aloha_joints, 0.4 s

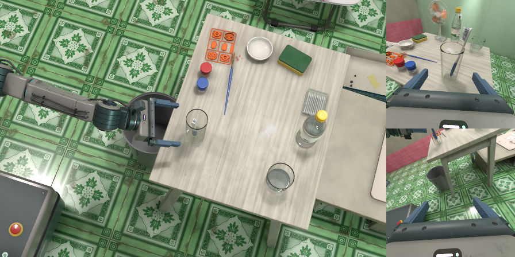R joints 46 0 26 57 -83 89, 701 -62 539, -6 83 -55, 97 -9 -24, 110. L joints -2 22 101 -13 -40 -141, 618 442 629, 86 31 -41, 34 -94 0, 110. Torso joints 561. Camera 782 -107 2194, -7 33 -94, 95 30 4
[-0.029, 0.387, 1.762, -0.230, -0.699, -2.459, 1.00, 0.796, -0.006, 0.453, 0.994, -1.451, 1.556, 1.00, 0.561]

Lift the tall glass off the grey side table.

[0.097, 0.357, 1.534, -0.228, -0.579, -2.495, 1.00, 0.794, -0.006, 0.457, 0.994, -1.452, 1.557, 1.00, 0.561]
